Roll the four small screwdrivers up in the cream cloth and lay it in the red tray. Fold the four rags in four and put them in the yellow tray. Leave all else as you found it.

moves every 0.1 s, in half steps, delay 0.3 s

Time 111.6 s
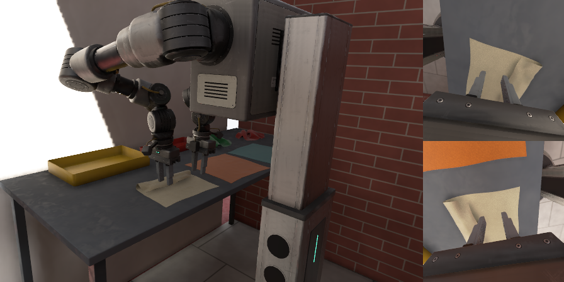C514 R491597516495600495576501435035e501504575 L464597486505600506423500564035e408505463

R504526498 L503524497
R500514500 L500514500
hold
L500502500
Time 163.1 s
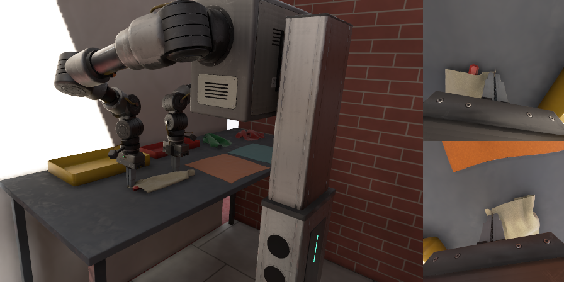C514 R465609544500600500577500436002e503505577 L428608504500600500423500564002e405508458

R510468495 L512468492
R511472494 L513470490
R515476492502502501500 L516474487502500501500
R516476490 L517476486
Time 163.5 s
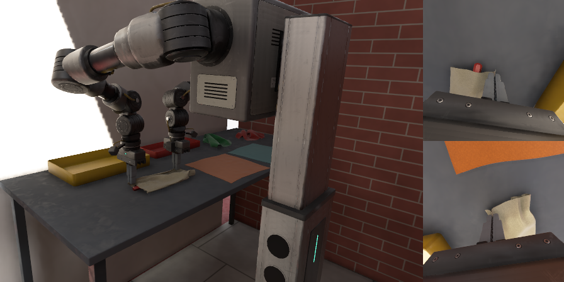C514 R466604544500600500577500436002e503502578 L430604503500600500423500564002e404506457

R518478489503500503500 L520474486503500503500
R518480489 L520476486
R518480489503500503500 L520476486503500503500
R518480489 L519480484502500504500
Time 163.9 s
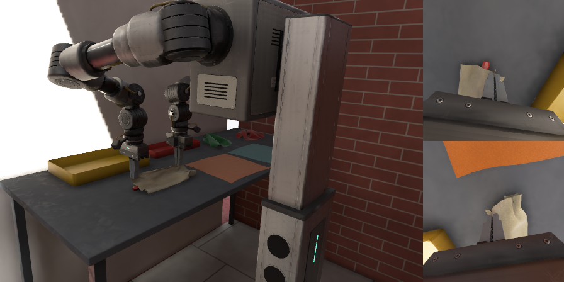C514 R469598542499600501576502435002e504499580 L433598500499600501423498564002e403503456

R522482487503500503500 L522480484502500504500e499478507
R523486486503500503500 L523482483502500504500e501474511
R524488484505500504500 L524486481502500504500e501470514
R526490482505500504500 L525490480505500504500e504476514
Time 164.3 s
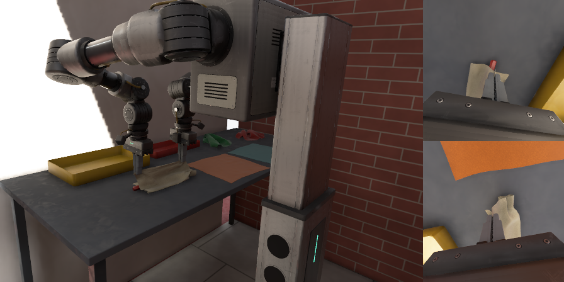C514 R472594539497600503576504436002e505496581 L437593498496600503423495564002e402500455

R527492481505500504500 L525490480505500504500
R527494481503500505500 L527492478503500505500
R527494481503500505500 L527494478503500505500
R528494482505500504500e486492488 L525494480503500505500e510486525
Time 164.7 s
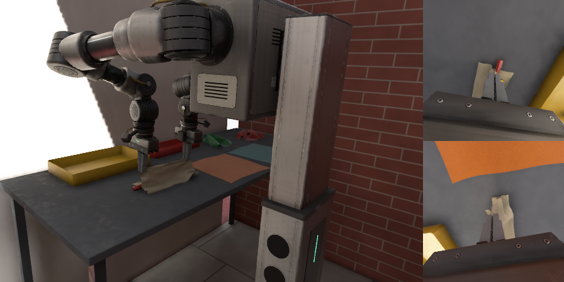C514 R477591536494600505576508436002e504495581 L442590494494600506423491564002e402495458

R522496487e485492487 L519496484e512478523
R512500492503500503500e489494491 L511498491500500503500e512478523
R505502497 Le504486511
L500502497
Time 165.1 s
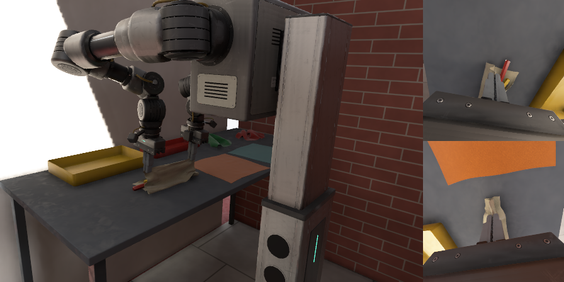C514 R482589532490599508576513436002e503495580 L447588490490599509424487563002e404494461

L498502499
hold
hold
hold
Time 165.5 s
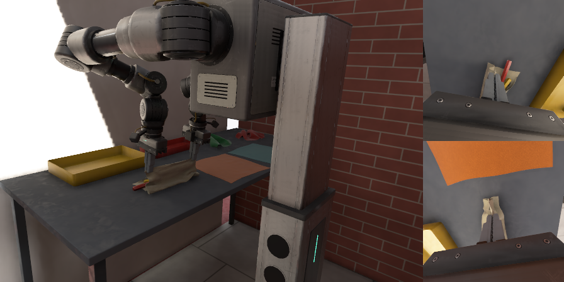C514 R483589531489599508576514436002e501494579 L448588489490599509424486563002e405491464

hold
R505504497 L504506495
R512508492500498497500e489492491 L511508491
R522510484e482488484 L520512483
R525512480500500497500e480494480 L524512478498500499500
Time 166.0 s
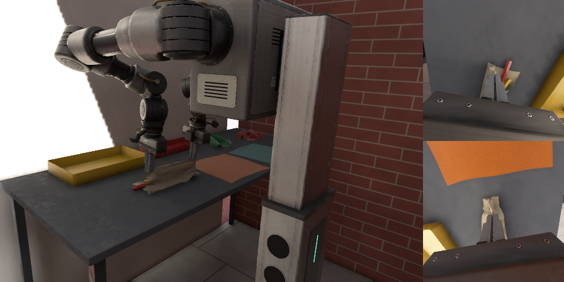C514 R483589531489599508576514436002e501494578 L448588489490599509424487563002e405491464

R527514478500500497500e485506484 L527514478
R527514478e487514484 L527516478498500499500
R527514478500500497500e487516484 L528518479497500497500
R527516478498500499500e490518484 L525516480
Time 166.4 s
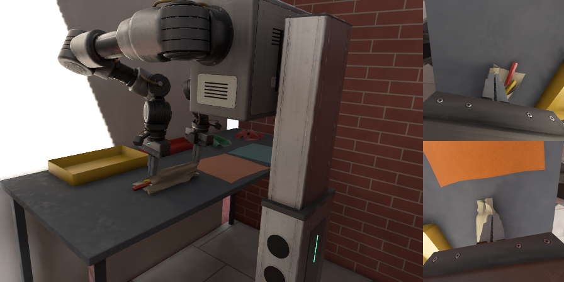C514 R488591527491599508576512436002e498494575 L453590485490599508424487563002e407494466

R525520480497500497500 L525520480
R525520480 L525522480500502497500
R524522481498500499500 L524524481
R521524481 L521526481500500497500
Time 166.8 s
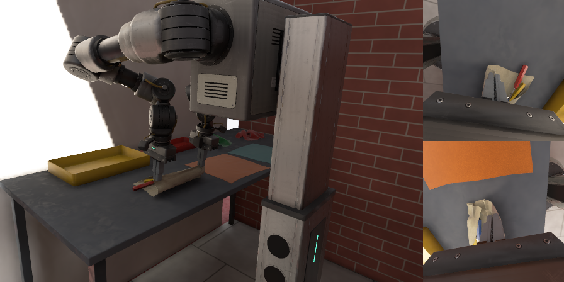C514 R492593523492599507576511437002e497496573 L457592481491599507423489563002e409497467

R520526483497500500500 L520526483500500497500
R519526484 L520528486500500497500
R520528486496500499500 L520528486
R520528486 L522528484500500497500
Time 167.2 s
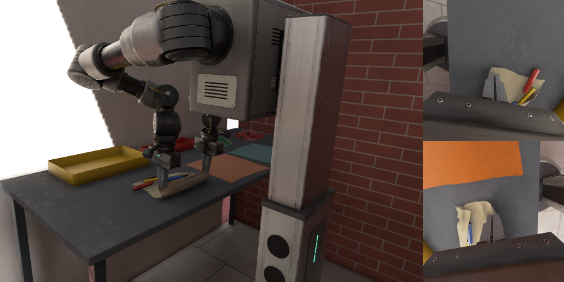C514 R497598520493600506577509436002e496502570 L462597478493600507424490564002e411503468

R519526484497500500500 L519528484
R519524484497498500500e511534496 L517528486500500497500
R515520486e511530499 L513522488501500498500
R509514492 L509514492501500498500
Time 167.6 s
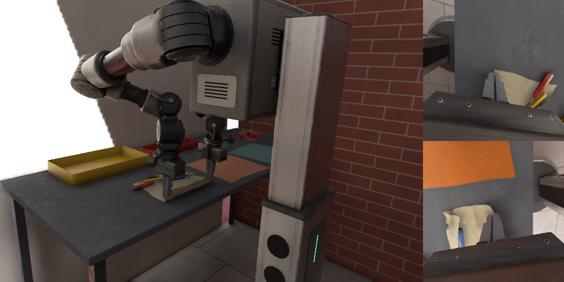C514 R501603517493600503577508436002e497508570 L466602475495600507424492564002e413509468

hold
hold
hold
R501504498498502499510 L500502500498500499510
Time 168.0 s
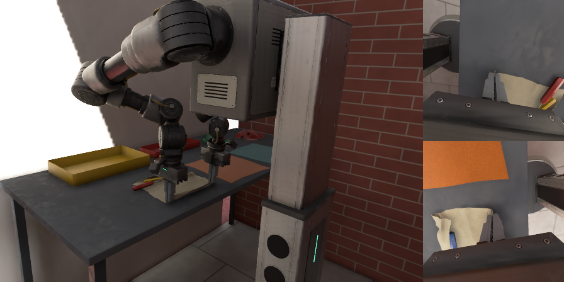C514 R503606514493600502577507437002e499514569 L469606472496600507424493564002e414514466

R503504500497502497509 L501504498498500499509
R503504500 L503504500498500496500
R500504500498500499510 L503504500498500496512
R500506497497500497500 L500504500
L501504498498500499500
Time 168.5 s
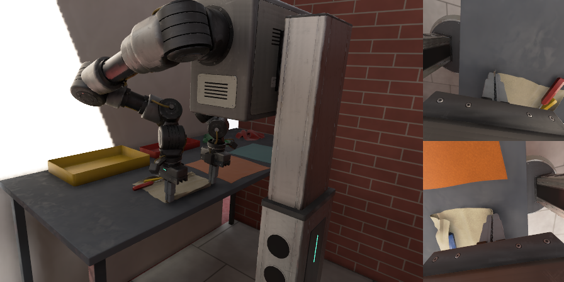C514 R504606514494600501577506436006e500514570 L469606472497600507423494564004e414515466

L500504500498500499500
L502502501
hold
hold
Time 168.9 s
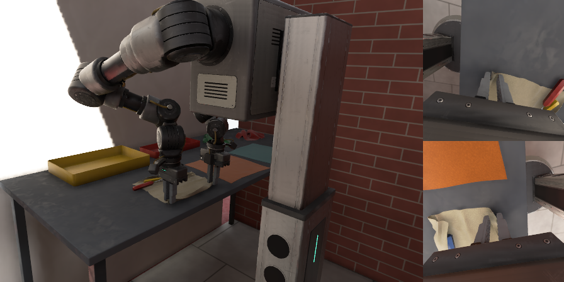C514 R504607514495600500577503436016e501515571 L469607472499600505423496564016e413515464

hold
R508504494498500499500 L508504494498500499500
R516504487496500499500 L516504487498500496500
R527504478494500498500 L527504478500500494500
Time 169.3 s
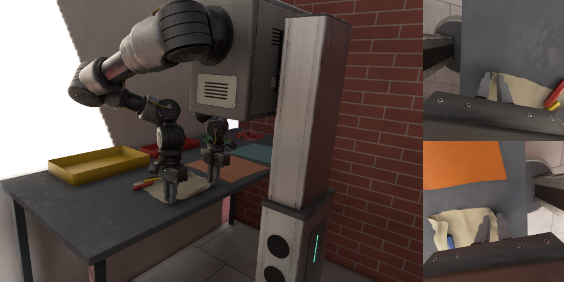C514 R504607514495600500577503436016e501515571 L469607472500600505423496564016e412515464

R529498475494500498507 L529500475500500494507
R523482480 L523484480498500496500
R509466492500500500514 L508468491498500499515e505470525
R497458503500500500500 L497458503e496456526
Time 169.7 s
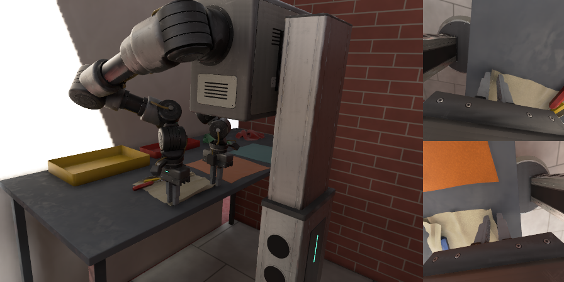C514 R508607511497600497577501436016e502516571 L473607469502600505423499564016e413517464

R489460509499500502508 L489460509500500500507e491454516
R480468517 L480466517501500498500e481456497
R472474523499500502507 L472474523501500498508e473458485
R468478525497500500500 L469480526501500498500
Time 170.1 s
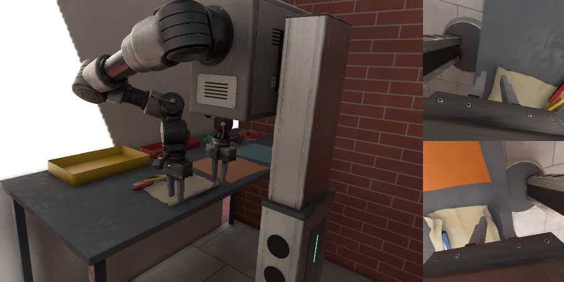C514 R509600510497600496577500436036e499513569 L474600468503600504423500564037e414513467

R467482527497500500508 L467482529503500497507
R465484528497500503500 L467484529
R465486528497500503507 L465486528503500497507
R465486528 L465486528
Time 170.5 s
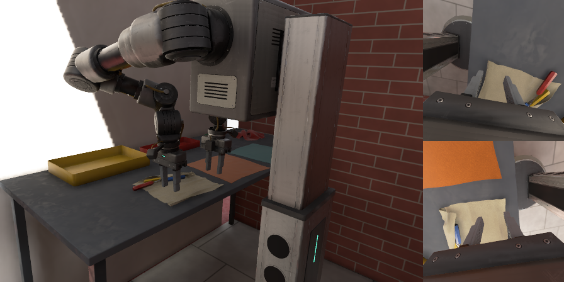C514 R503594514496600494577500436051e500505574 L469594473504600505423500564052e410505465

R465488531499500502507 L465486531503498500507
R464488530497500503500 L465488531503500500500
R467488529497500503507 L467488529504500498507
R465488528e514474517 L465488528
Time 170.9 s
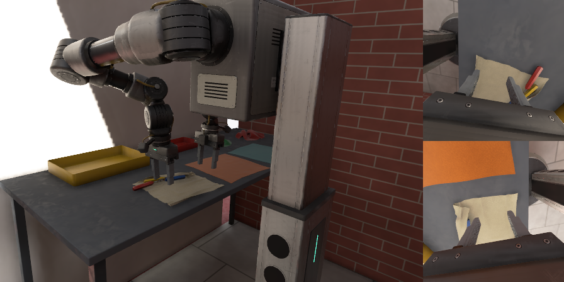C514 R496591520494600493577500436066e505500581 L462591479506600506423501564066e404500459

R465488528499500502507e514472517 L465488528503500497507
R465488528 L465488528
R465488531497500503507 L464488530501500498507
R464488530 L465488531503500500500
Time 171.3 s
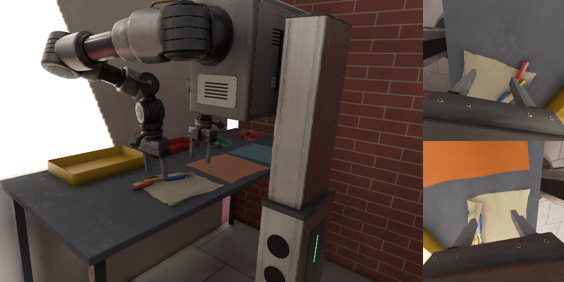C514 R489588526493599491577500436080e510496585 L455588485507599508423500564080e400495454

R468488528497500503500 L470488529504500498500e492478488
R475490520 L476492522
R484496513 L482496511
L493498505
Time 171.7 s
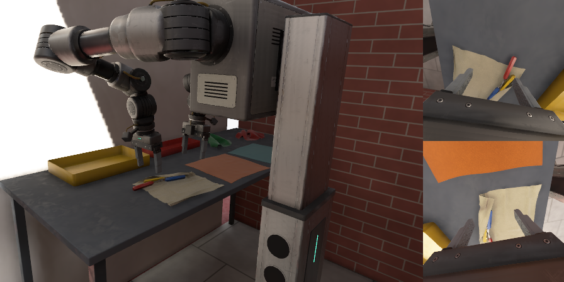C514 R482585532492599490577500436088e513492588 L448585491508599510423500564088e398492451

R499502502500500500503 L499500502500500500503
hold
hold
hold
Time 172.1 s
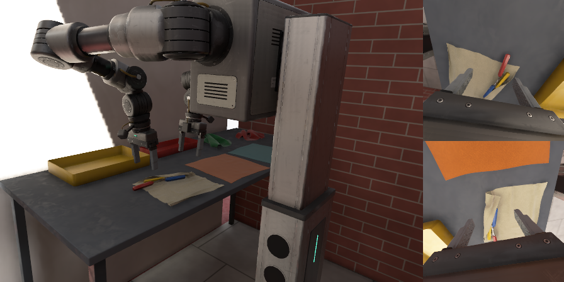C514 R479584534491599489577500436088e514490589 L445584493509599510423500564088e397489449

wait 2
L496512502499500502492
L489522506496502505476
L482536511495504506500
L480544514492504506462
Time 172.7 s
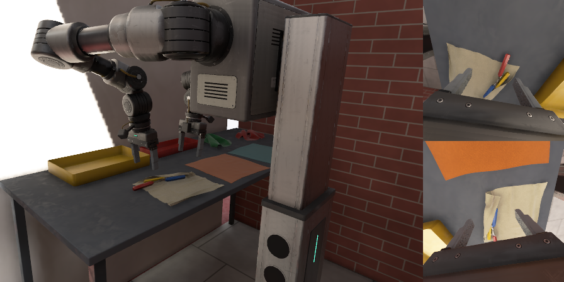C514 R480584534491599489577500436091e514490589 L445584493509599510423500564091e397489450

L477548514491504508500
L477548514491504508480
L478550513493504508500
L481552510495504506500
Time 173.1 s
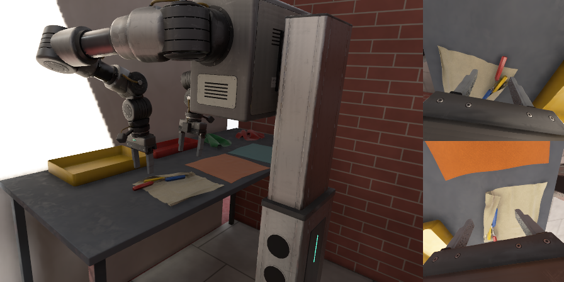C514 R480584535491599489577500436091e514490589 L442590495506600507425500566061e399493453

L488554505496502505500
L495552503
L499542502
L500526500e506510505
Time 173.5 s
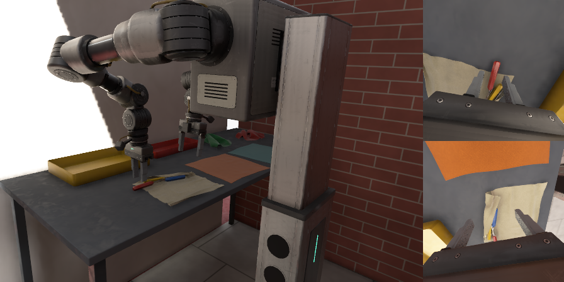C514 R480584535491599489577500436091e514490589 L438600498501600501427500568041e403499458

hold
hold
L500502500502500501497
L500502500
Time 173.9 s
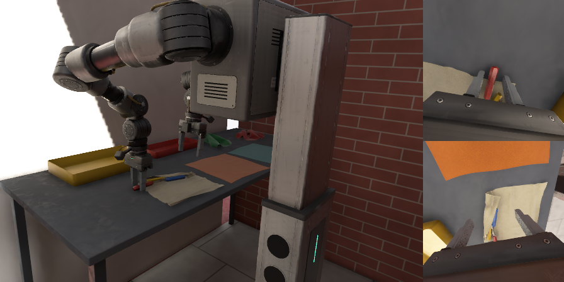C514 R480584535491599489577500436091e514490589 L437608498500600500427500568041e405504459

L501502498500500500500
hold
hold
hold
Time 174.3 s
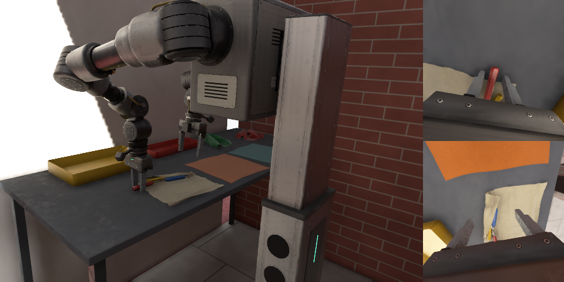C514 R480584535491599489577500436091e514490589 L437608498500600501427500568038e405504459

L500502500500500500496
hold
L500502500500500500496
hold
L500502500500500500496
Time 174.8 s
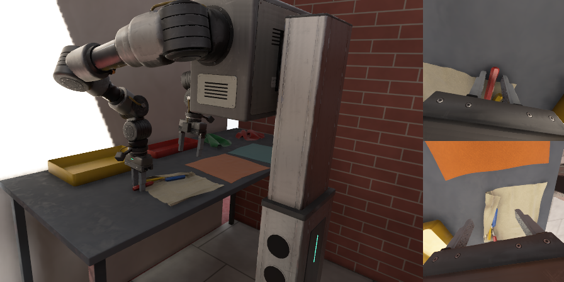C514 R480584535491599489577500436091e514490589 L437608498500600500427500568034e405504459

hold
L500502500500500500496
hold
L500502500500500500496
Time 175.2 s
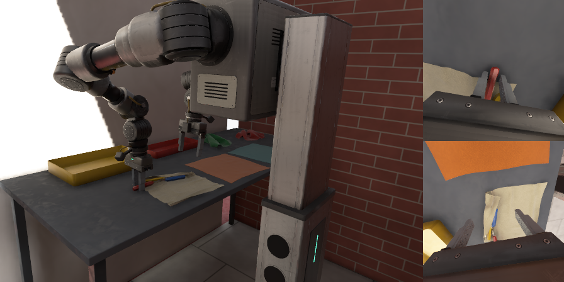C514 R480584535491599489577500436091e514490589 L437608498500600500427500568026e405504459

hold
L500502500500500500496
hold
L500502500500500500496
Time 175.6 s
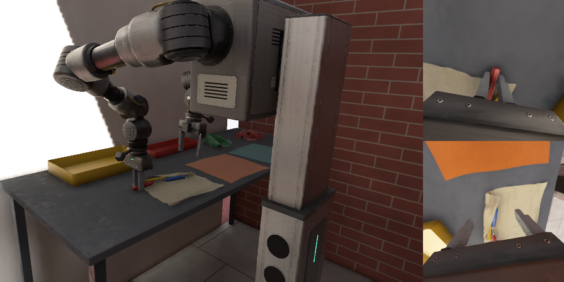C514 R480584535491599489577500436091e514490589 L437608498500600500427500568018e405504459

hold
L500502500500500500496
L500502500500500500505
hold
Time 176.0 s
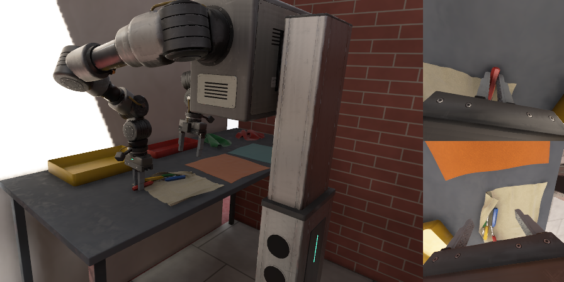C514 R480584534491599489577500436091e514490589 L437608498500600500427500568016e405504459

hold
hold
hold
hold
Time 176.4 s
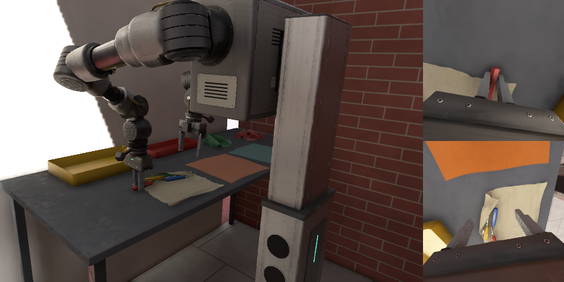C514 R480584534491599489577500436091e514490589 L437608498500600500427500568016e405504459

hold
hold
hold
L497496495
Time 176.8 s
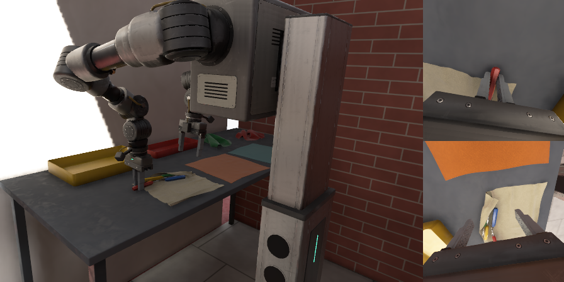C514 R480584534491599489577500436091e514490589 L437608498500600500427500568016e405504459

L492486491
L491474489
L497466492
L508466497500502500500
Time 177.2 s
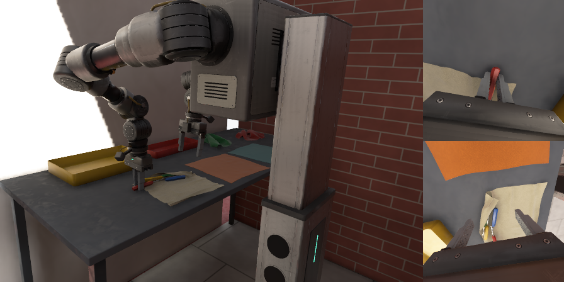C514 R480584535491599489577500436091e514490589 L437608498500600500427500568016e405504459

L520470504500504500500
L532482515500506500500
L538490520499508502500
L541496522499508502500
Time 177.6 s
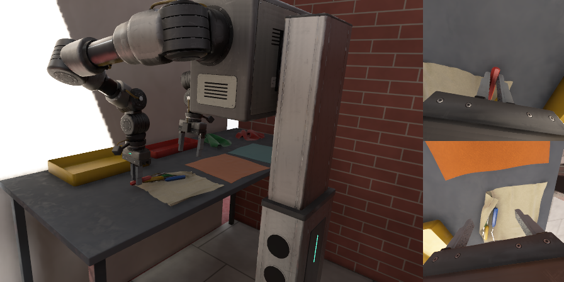C514 R479584534491599489577500436091e514490589 L436602496500600501427500568016e403499457

L541500522500510500500
L540504521498508499500
L538508520500508500500
L531520516500506500500
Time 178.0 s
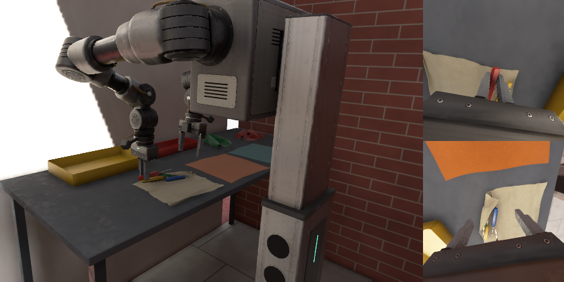C514 R480584535491599489577500436091e514490589 L444598500499600500431499572016e408498465

L519530511500506500500e518516518
L509528505e512512510
L502520501
hold
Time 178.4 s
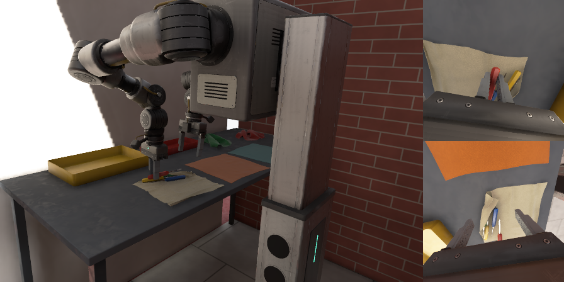C514 R480584535491599489577500436091e514490589 L451600504500600500435500576016e411500469

L501506498
hold
hold
L500504500
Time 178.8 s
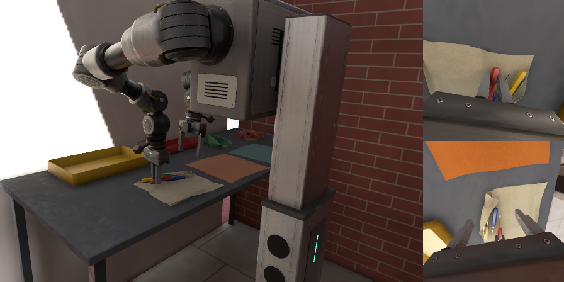C514 R480584534491599489577500436091e514490589 L452604504500600500436500577016e413503471

L500506500
L500510500
L500512500
L500514500
L500514500
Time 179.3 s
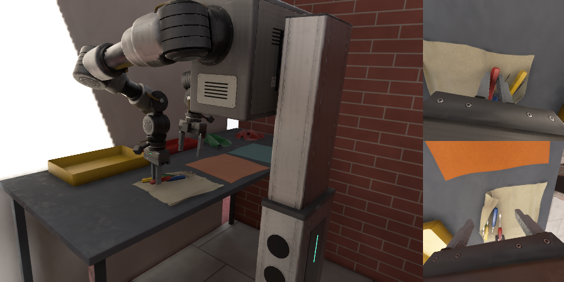C514 R480584535491599489577500436091e514490589 L452605504500600500436500577016e413503471

L500512500
hold
hold
hold
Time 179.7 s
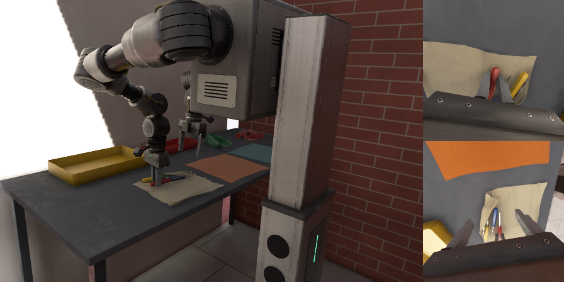C514 R480584535491599489577500436091e514490589 L452607504500600500436500577016e414505471

L500502500500500500510
L500502500500500500508
hold
hold
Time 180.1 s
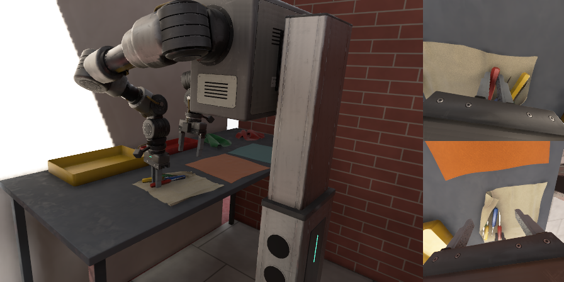C514 R480584535491599489577500436091e514490589 L452608504500600500436500577016e414505471

hold
hold
hold
hold
hold
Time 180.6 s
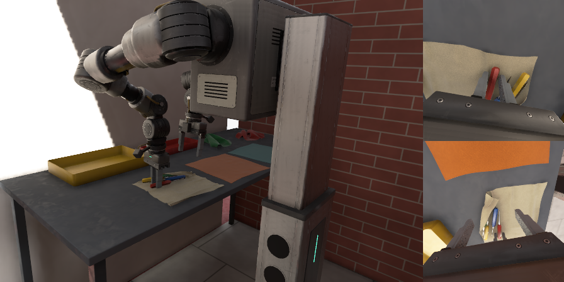C514 R480584535491599489577500436091e514490589 L452608504500600500436500577024e414505471

hold
L500492500
L500480500
L500464500
L497456500500498500503
L482456503500494500500
L466468503500490500505
L455482503500486500500
